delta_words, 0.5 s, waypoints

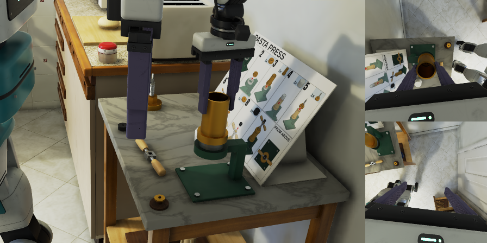R -37 286 599, 0 100 0, 3 0 -100, 128. L 112 446 963, 0 100 0, -91 0 -42, 58. Base. Camera 658, 4 45 89, 100 -8 0

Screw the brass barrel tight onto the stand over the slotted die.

R left 1 L down 3 away 1 cw 21 close 8 B500500500
